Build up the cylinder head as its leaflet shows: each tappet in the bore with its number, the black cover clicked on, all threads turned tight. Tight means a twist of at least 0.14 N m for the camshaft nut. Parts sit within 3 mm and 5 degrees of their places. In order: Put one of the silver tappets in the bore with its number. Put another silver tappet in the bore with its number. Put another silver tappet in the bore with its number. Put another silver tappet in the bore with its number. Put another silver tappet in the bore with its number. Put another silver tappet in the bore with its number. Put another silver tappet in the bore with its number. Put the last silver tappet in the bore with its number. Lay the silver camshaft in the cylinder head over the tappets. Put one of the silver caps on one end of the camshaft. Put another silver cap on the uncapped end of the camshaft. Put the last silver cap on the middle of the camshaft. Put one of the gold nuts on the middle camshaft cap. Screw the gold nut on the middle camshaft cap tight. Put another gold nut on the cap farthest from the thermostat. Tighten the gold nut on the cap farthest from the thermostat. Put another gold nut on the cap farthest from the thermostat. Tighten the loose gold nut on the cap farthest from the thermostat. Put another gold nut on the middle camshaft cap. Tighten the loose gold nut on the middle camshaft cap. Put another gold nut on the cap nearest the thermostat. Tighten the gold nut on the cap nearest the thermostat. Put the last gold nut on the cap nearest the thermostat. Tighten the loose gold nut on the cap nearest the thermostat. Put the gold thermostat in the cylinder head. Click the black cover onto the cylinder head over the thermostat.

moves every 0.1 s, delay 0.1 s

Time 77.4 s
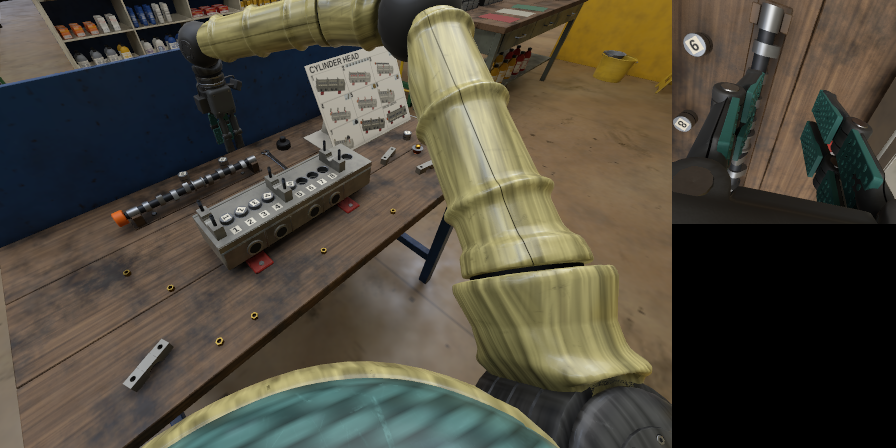C547 R420604429500600499568499426045e526520372

R464528541e443544500
R468529536e445545497
R473530530e450546494
R483529518
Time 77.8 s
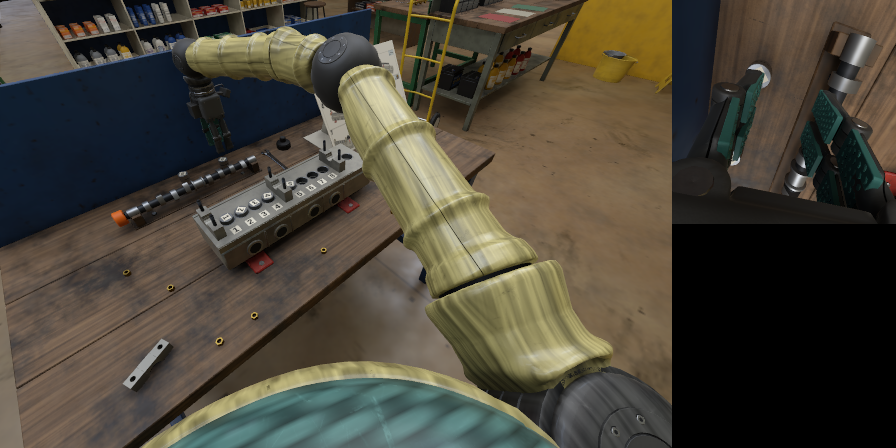C547 R405616446500600498568499426045e501540373

R492525508
R498514503
hold
hold
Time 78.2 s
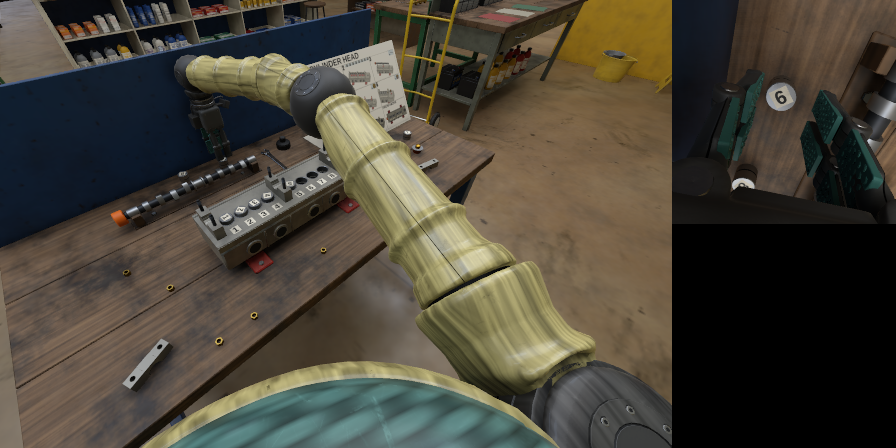C547 R402625450500600500568500426045e492551371

hold
R500507501
R499515502
R499518501
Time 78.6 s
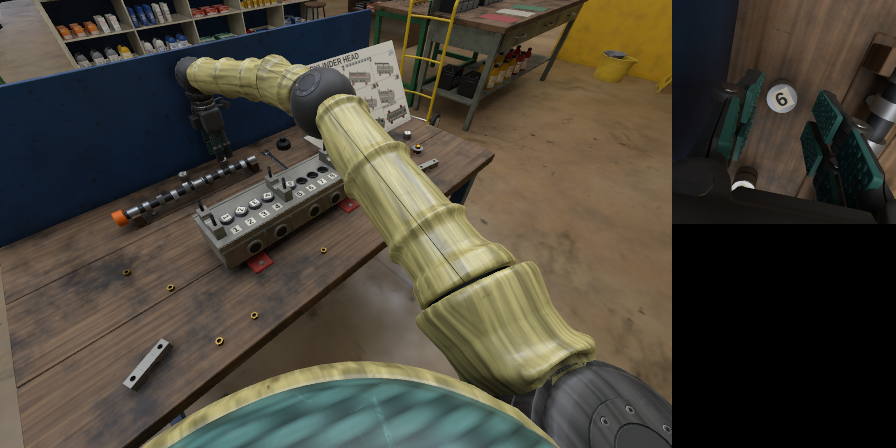C547 R401627450500600500568500426045e492552371

R499514500
R500507500
hold
hold
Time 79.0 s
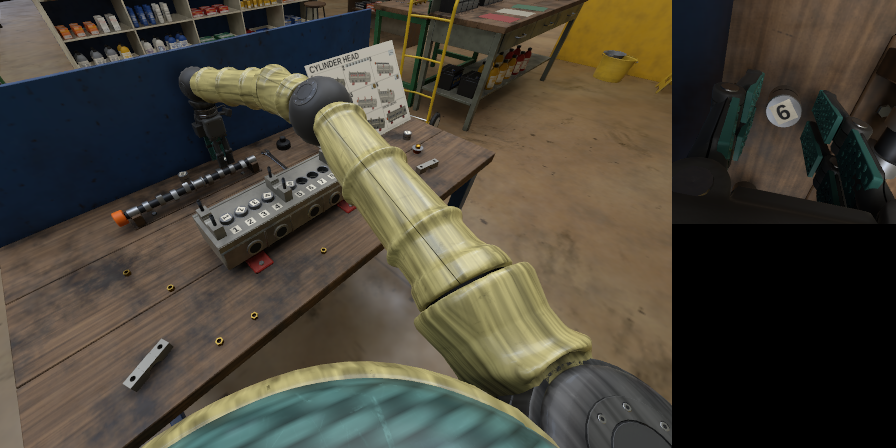C547 R401632450500600500568500426045e491555371

R500500499500500500477
hold
hold
hold
